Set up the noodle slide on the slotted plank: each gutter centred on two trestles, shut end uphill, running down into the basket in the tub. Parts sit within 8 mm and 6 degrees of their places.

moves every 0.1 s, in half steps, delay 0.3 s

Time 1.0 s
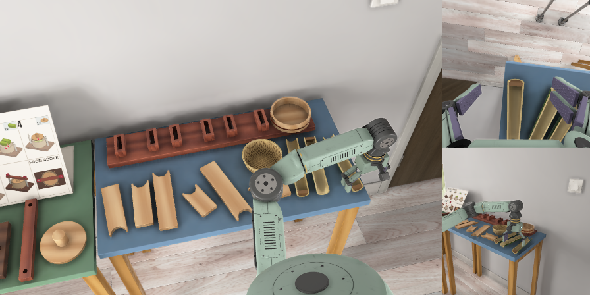C552 R606814454500600500405500469120e523772424

hold
B504498498
B515495494
B529489487
B543484481
B552480477
B557478475
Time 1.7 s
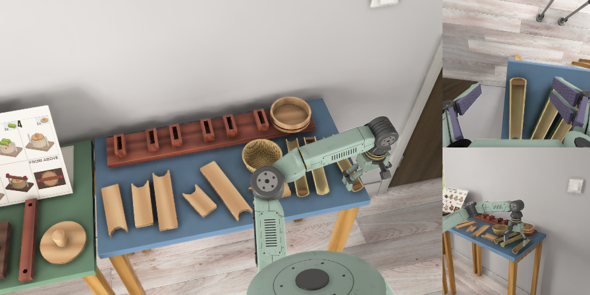C552 R608814456500600500405500470120e524772426

B557477475
B552480478
B542484482
B529489487
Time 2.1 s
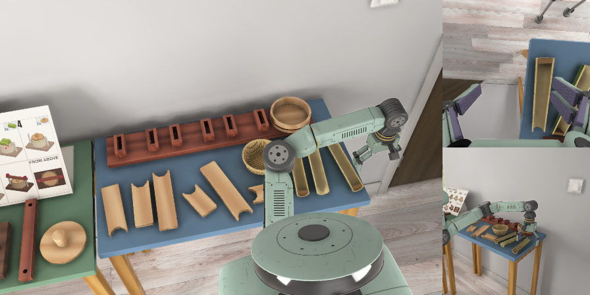C552 R621814475500600500403500477120e534772449

B515494493
hold
hold
hold
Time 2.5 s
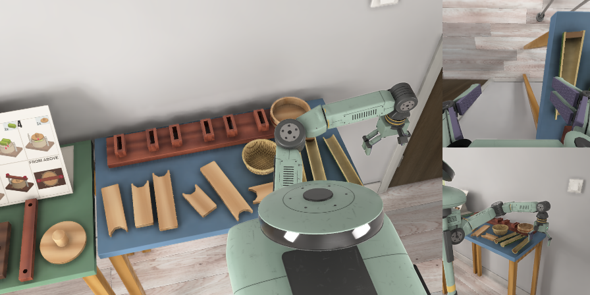C552 R631815489500600500402500481120e544772469

hold
hold
hold
hold
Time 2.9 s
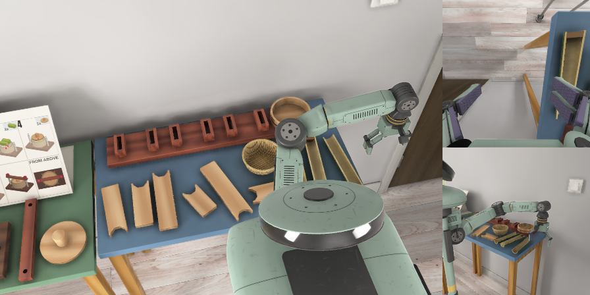C552 R631814488500600500402500481120e545772470

hold
R499500497500498500500
R501502491497496501500
R502502487496492499500
R502502482496490499500
R501502477494488501500e501510503
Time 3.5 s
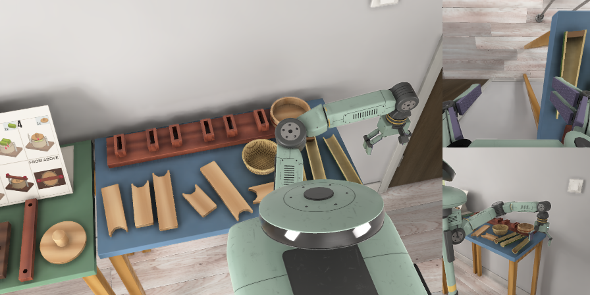C552 R631815488500600500402500481120e545772470

R502502472492484502500e504516505
R503504468490482500500e501516506
R502504465490478500500e501514506
R500502461489476502500e501516506
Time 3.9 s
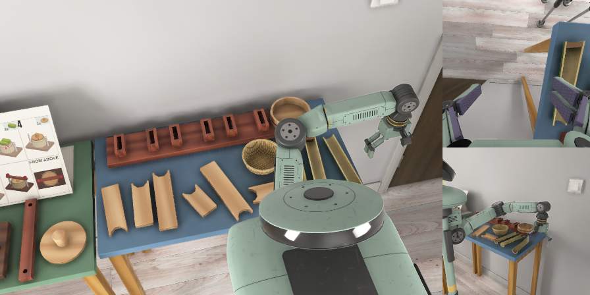C552 R632815486500600497403500476120e545773470

R499500456488474504500e504516505
R497500452487472505500e504518505
R496500449485470507500e504520505
R496498446484468509500e504522505
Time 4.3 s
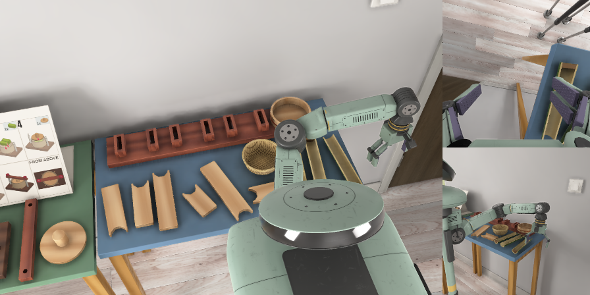C552 R632815478500599490408496460120e545776471

R493498444485466511500e501524506
R489494442485464511500e503526507
R486492442485462514500e503528507
R484492443486460517500e501528506
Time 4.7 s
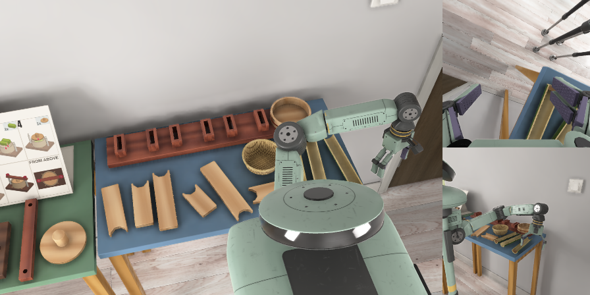C552 R632815467499598480419487442120e546780472

R482490441485462519500e504530505
R478488441485460521500e504532505
R474486443486460524500e507532505
R470486445487460525500e502530504
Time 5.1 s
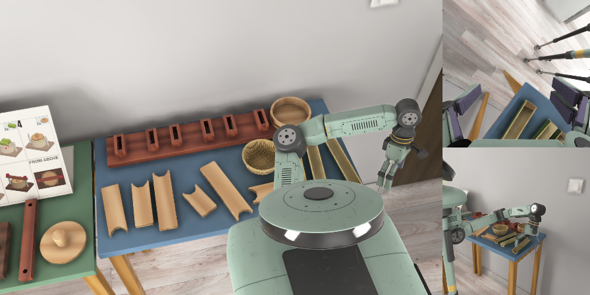C552 R629814455497595470440474425120e546785473

R465484445491460528500e502534504
R464480446492460529500e505538503
R467456446488464521500e511536502
R474414446483478500500e512528501
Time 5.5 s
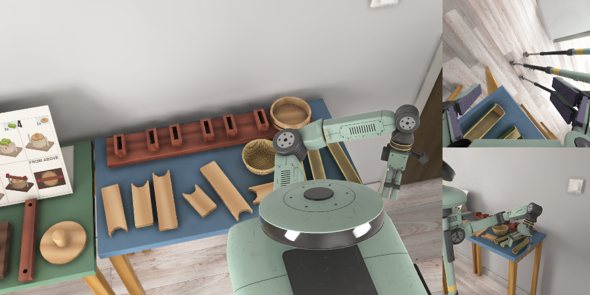C552 R624811443492591459468459414120e546792474

R478376451479494474500e514518500
R474364460478506461500e516512499
R459360467476508457500e516516499
R445370474475512456500e516518499
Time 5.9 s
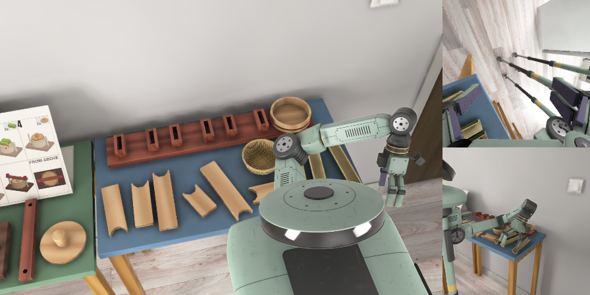C552 R617801432492586450494449414120e548798475

R426378471473526447500e518526498
R406392464473552430500e522538496
R391406464479564418500e528540495
R391412478489548424500e525516495
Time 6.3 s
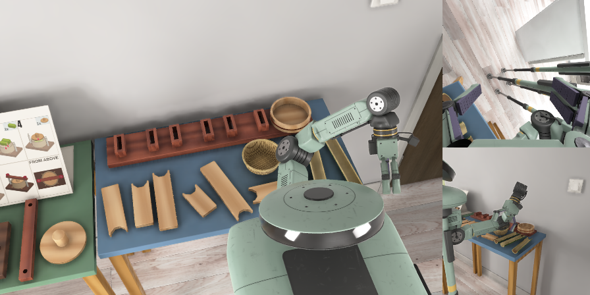C552 R609774425514577438475442423120e551801475

R397412487495524441500e519484496
R400414494497510452500e517464497
R397424495498506457500e517460497
R393436497498506457500e515462496
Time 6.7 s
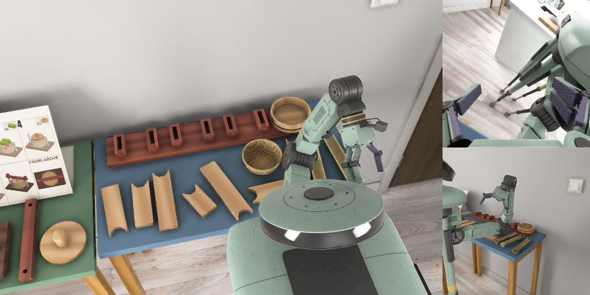C552 R589754418524558422425460447120e555806474

R395448498498508457500e513460495
R393460499497510459500e513466495
R398470503497510462500e515462493
R400480504497510462500e515468493
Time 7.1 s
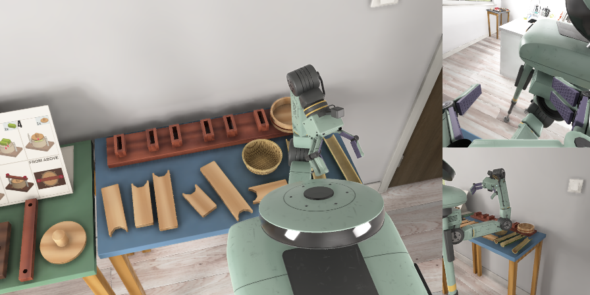C552 R568738417538547420414486451120e558799473

R402490508496512463500e516468491
R408496510497512466500e513470492
R417504511498512467500e513472492
R423510513497512469500e513474492
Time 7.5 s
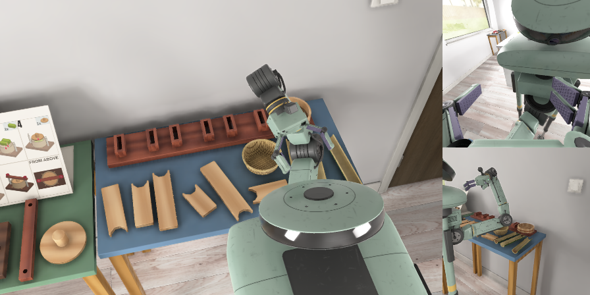C552 R546732418545534417411510456120e560792472

R431514516495512472500e512482494
R435516516497512473500e509484494
R443518516497512476500e509484494
R451520515498512479500e510480492
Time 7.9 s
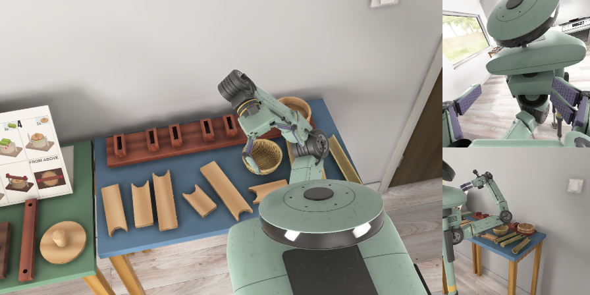C552 R529733420545521413413530462120e562786471

R458522515498510482500e509486494
R467520513500508483500e506486495
R472518512499508484500e506486495
R478516511498506489500e508492496
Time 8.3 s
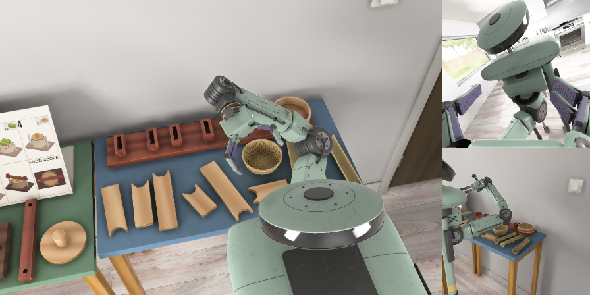C552 R517736423542512410416543467120e564783470

R482514509498506492500e504496498
R485510507500504493500e501494498
R491506503e501496498
R496502502e501496498
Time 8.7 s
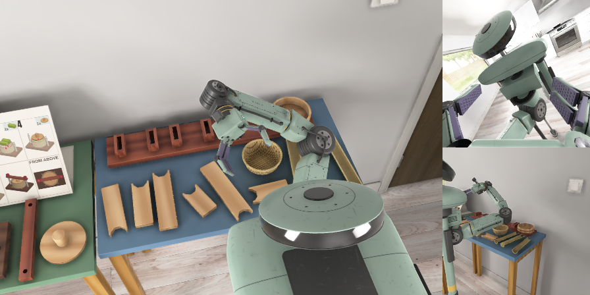C552 R510741426538505407420553471120e565781469

hold
hold
hold
R500502500
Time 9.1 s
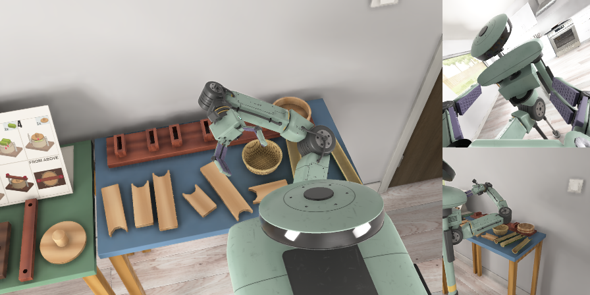C552 R508742427536504407422555472120e565780468

R498508496502502501500
R492520490507506505500
R487534484513508509500e511496495
R482550480519510515500e515492493
R476568479524512519500e518490491
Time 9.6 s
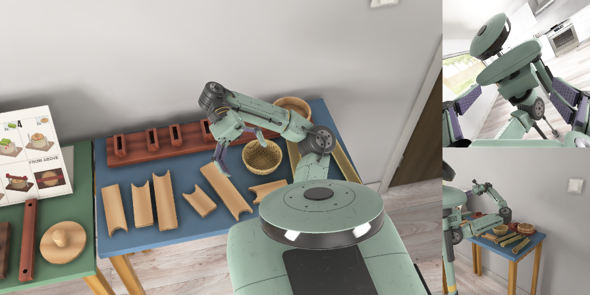C552 R508743426535505407421555473120e565780468

R472584481529514525500e521494490
R470600484538512529500e524494490
R470610494545510533500e525494488
R472618505550506537500e529492486
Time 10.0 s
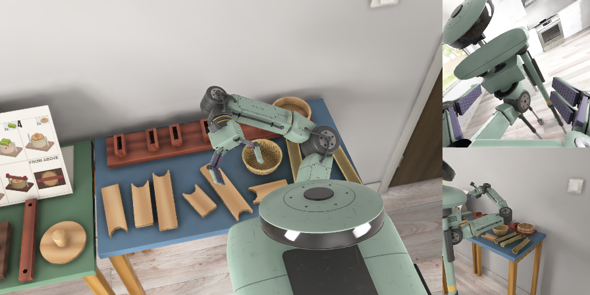C552 R503755422527522406414549487120e568779467

R475626522555500540500e531492483
R479624537558492540500e531490483
R482620551563486539500e530490482
R486610563565480535500e531486480
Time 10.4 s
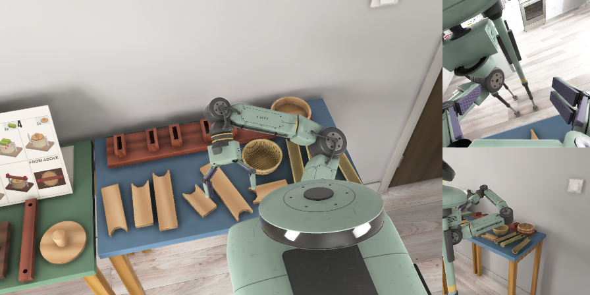C552 R497778422512554417404527504120e573779465

R491600574567474534500e531490480
R496582580566468528500e528490480
R498566581562466523500e528492480
R498552581561464518500e525490481
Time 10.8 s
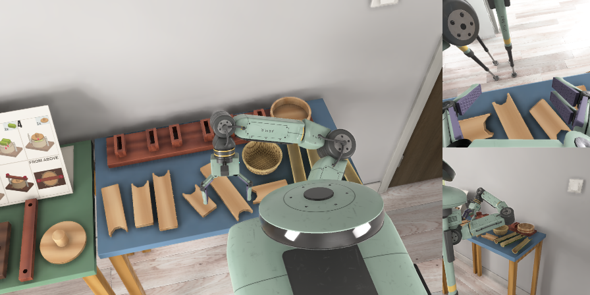C552 R494803433501586449400499497120e579777462

R498536574554466513500e521492483
R499522565549468510500e520494485
R501514554543472505500e516494487
R500506542534478504500e512494489
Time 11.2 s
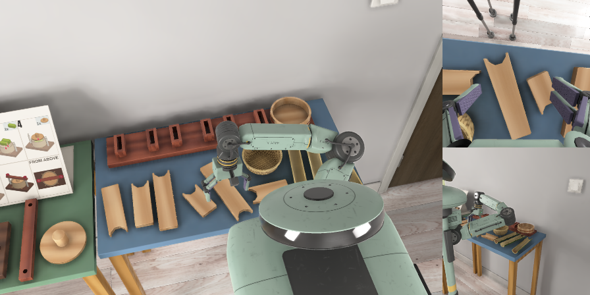C552 R493816449494599488405491470120e585776458

R500504529523484501500
R499502519514490500500
hold
R501500503
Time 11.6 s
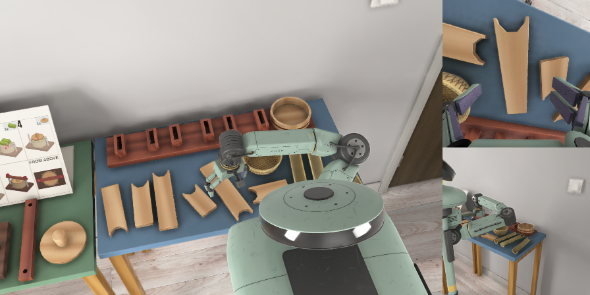C552 R493818460490599514413498451120e588774456

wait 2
R500502500500500500460
R498506499500500500460
R498512499502500501460
R498516499502500501460
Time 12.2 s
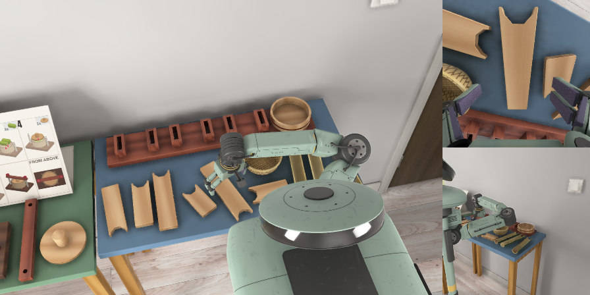C552 R493819461489598517414500448120e589774455

R498518499500500500466
R498520499
R498524499
R500526500
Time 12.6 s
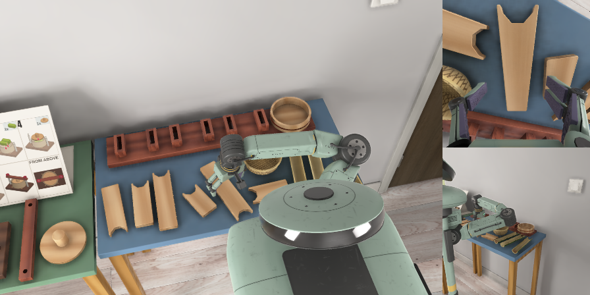C552 R493821461489598518414500448101e589775455

R500526500
R500522500500500500479
R500512500
R500506500
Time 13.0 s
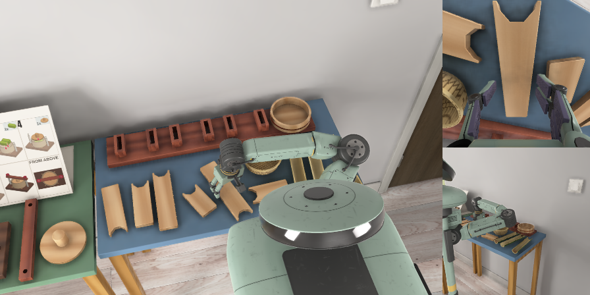C552 R493826461489598518414500448075e589777456

hold
R500500500
R500494500
R498484499
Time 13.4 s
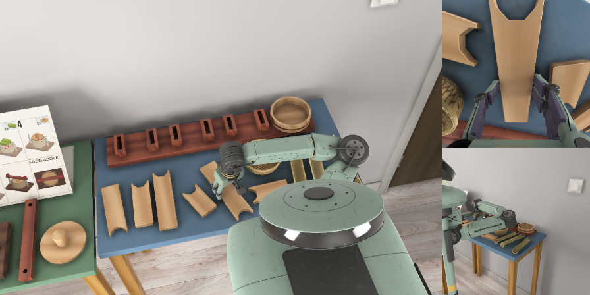C552 R493829461489598518414500448061e589778457

R490468500496502502490
R480452501489506505500
R467438499483512507500
R457430499479516510500
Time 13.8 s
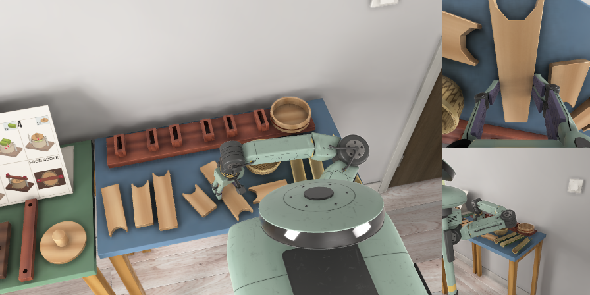C552 R492827461489598518414500448061e589778456

R448424501476520513500
R446422501475520515500
R447426500476518517500
R452436499480514515500
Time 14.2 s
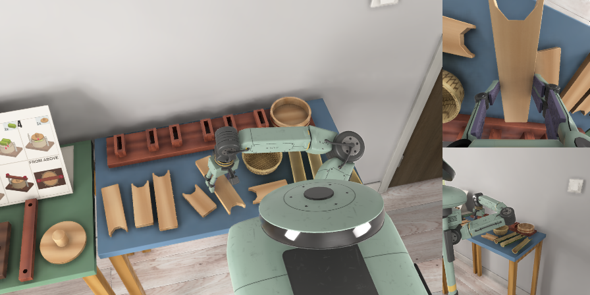C552 R486816461486599508411491455061e584774458

R464452499485512511500
R477470501490508508500
R487484501494504505500
hold
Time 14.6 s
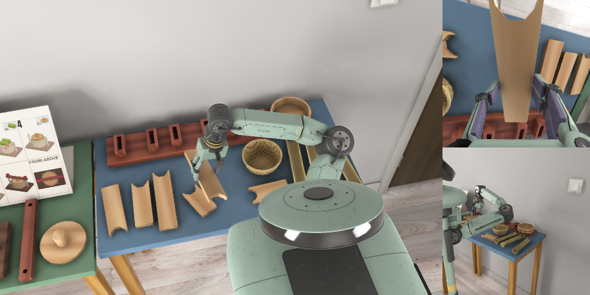C552 R476800461476597494408475470061e576771461

R498498499
hold
hold
hold
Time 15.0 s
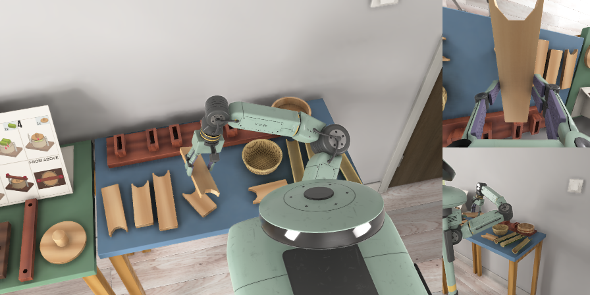C552 R472796461472595490408470475061e574771462

R497500501
R490498500497504501500e494490498
R477496501491508499500e480482501
R463494504486512495500e463476504
R448492505482518495500e448476508
R437488507477524494500e437476510
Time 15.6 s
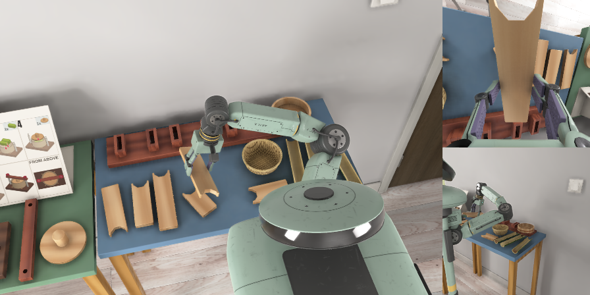C552 R471796461471595489408470476061e573770462

R426482512472530495500e430478510
R420480518465534498500e427484511
R413480525458542500500e426494512
R406476535452550503500e428504513
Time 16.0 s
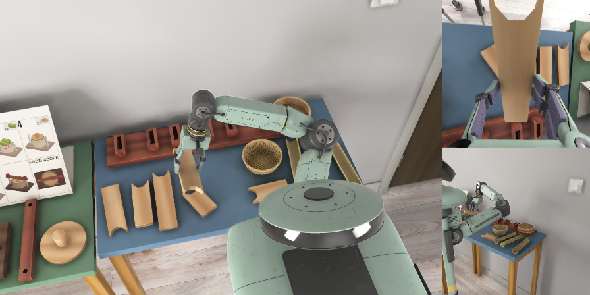C552 R461794462474594480405471491061e563765464

R390472550443560509500e431518516
R374472574432574521500e445536520
R371474596428582531500e465552522
R387482604436576536500e484556523
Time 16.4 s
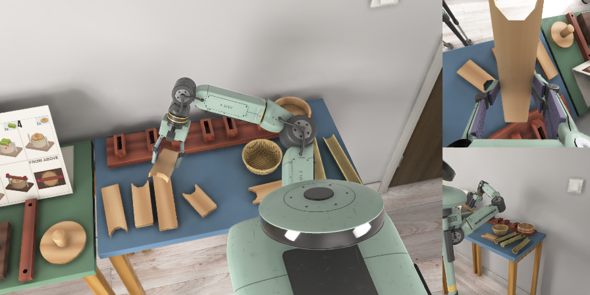C552 R443790467467586462407476527061e547764466

R407488599452564538500e499552519
R426496593466554535500e504546515
R440502587474546531500e501542513
R452504581480538525500e496538509
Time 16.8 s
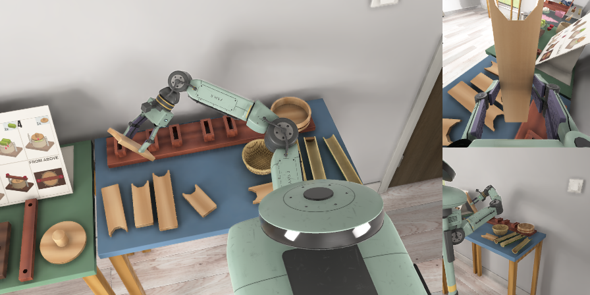C552 R418785484431556453438489578061e537773470

R462506569487532523500e493534510
R474506555490524518500e495530507
R483506539494518513500e497518505
R492502519e499506502
